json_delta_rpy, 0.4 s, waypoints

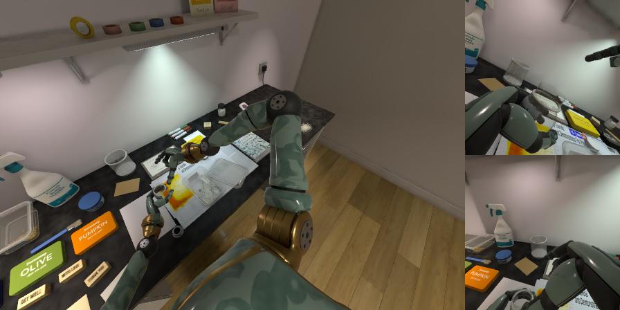R 459 -160 962, 19 69 -69, 97 -25 2, 61, tips 13 -11 103, 13 89 104, 5 36 62. L 472 -145 844, 15 -96 -23, -99 -15 0, 22, tips 12 -23 103, 18 -60 104, 3 -55 105. Camera 103 -65 1387, 38 -52 -76, -80 -60 0

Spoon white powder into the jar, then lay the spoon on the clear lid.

{"right": {"position": {"x": -3.5, "y": -10.8, "z": -10.2}, "rotation": {"roll": -5.8, "pitch": -0.8, "yaw": 9.7}, "grip": 0.44, "thumb": {"thumb_x": 0.0, "thumb_y": 17.1, "thumb_z": 2.1}, "index": {"index_x": 0.0, "index_y": -17.2, "index_z": 2.1}, "middle": {"middle_x": 0.0, "middle_y": 0.0, "middle_z": -0.2}}, "left": {"position": {"x": 0.1, "y": 0.0, "z": 0.0}, "rotation": {"roll": 0.1, "pitch": 0.0, "yaw": 0.0}, "grip": 0.10, "thumb": {"thumb_x": 2.0, "thumb_y": -13.0, "thumb_z": -3.0}, "index": {"index_x": -0.3, "index_y": 7.3, "index_z": -1.0}, "middle": {"middle_x": 1.0, "middle_y": 9.0, "middle_z": -4.0}}}
